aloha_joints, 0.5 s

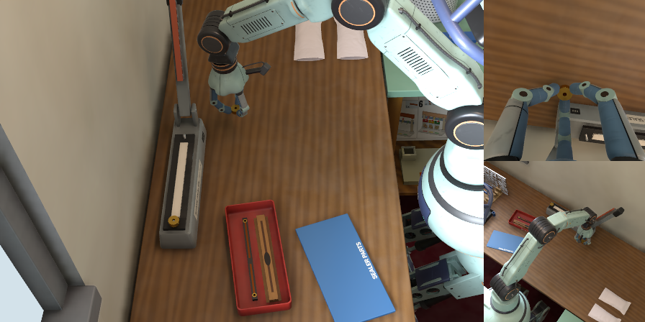R joints 13 27 85 -1 60 -83, 500 -133 98, -7 -5 -100, 32 94 -7, 18, tips 0 -17 146, 16 9 146, -14 9 146. Torso joints 165. Base. Camera 287 1017 1317, 12 -62 -77, -99 -9 -8
[0.226, 0.466, 1.491, -0.024, 1.052, -1.449, 0.13, 0.000, -0.017, 0.146, 0.016, 0.009, 0.146, -0.014, 0.009, 0.146, 0.165, 0.000, 0.000, 0.000]

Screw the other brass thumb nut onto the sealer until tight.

[0.035, 0.521, 1.267, -0.112, 1.180, -1.879, 0.03, 0.000, -0.008, 0.142, 0.005, 0.002, 0.139, -0.002, 0.001, 0.140, 0.165, 0.000, 0.000, 0.000]
